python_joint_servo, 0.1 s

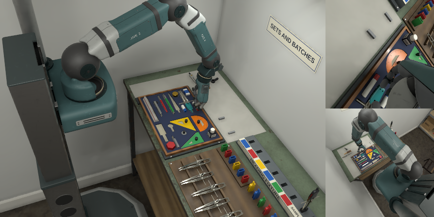R joints -11 67 83 45 105, 547 122 871, -16 56 -81, -20 -82 -53, 19, tips 17 23 106, 17 71 108, 6 44 74. Torso joints 808. Base. Camera -33 -840 1893, 29 66 -70, 93 -38 3
arm.servo_j([-0.189, 1.161, 1.452, 0.784, 1.830])
arm.gripper.move(0.019)
arm.move_thumb(0.017, 0.023, 0.106)
arm.move_index(0.017, 0.071, 0.108)
arm.move_middle(0.006, 0.044, 0.074)
torso.move(0.808)
base.move(0.000, 0.000, 0.000)

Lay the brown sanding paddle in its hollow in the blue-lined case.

arm.servo_j([-0.214, 1.155, 1.456, 0.609, 1.531])
arm.gripper.move(0.020)
arm.move_index(0.017, 0.070, 0.108)
arm.move_middle(0.006, 0.043, 0.073)
base.move(0.000, 0.000, -0.001)
